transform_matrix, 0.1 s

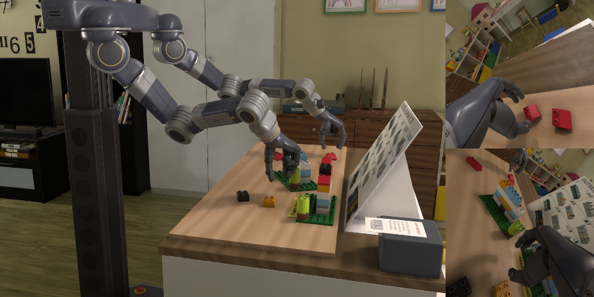R 536 -113 87, -1 4 -100, 59 81 2, 43, tips 15 18 124, 24 76 126, 6 76 126, -10 40 66, -21 39 60. L 655 360 67, -1 0 -100, -90 -43 1, 43, tips 15 -18 124, 24 -76 126, 6 -76 126, -9 -40 66, -21 -39 60. Base. Camera 716 -1287 456, -27 93 -24, 96 28 -1
right matrix: -0.807 0.590 -0.009 0.536 0.590 0.807 0.036 -0.113 0.028 0.024 -0.999 0.087; gripper: 0.043; thumb: 0.015 0.018 0.124; index: 0.024 0.076 0.126; middle: 0.006 0.076 0.126; ring: -0.010 0.040 0.066; little: -0.021 0.039 0.060
left matrix: 0.432 -0.902 -0.007 0.655 -0.902 -0.432 0.000 0.360 -0.003 0.007 -1.000 0.067; gripper: 0.043; thumb: 0.015 -0.018 0.124; index: 0.024 -0.076 0.126; middle: 0.006 -0.076 0.126; ring: -0.009 -0.040 0.066; little: -0.021 -0.039 0.060
base: 0.000 0.000 0.000

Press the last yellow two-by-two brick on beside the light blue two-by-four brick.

right matrix: -0.890 0.457 -0.008 0.532 0.456 0.889 0.028 -0.125 0.020 0.022 -1.000 0.084; index: 0.024 0.075 0.126; middle: 0.006 0.076 0.125
left matrix: 0.432 -0.902 -0.007 0.655 -0.902 -0.432 -0.001 0.360 -0.003 0.007 -1.000 0.066; thumb: 0.015 -0.017 0.124; index: 0.024 -0.075 0.125; ring: -0.009 -0.041 0.066
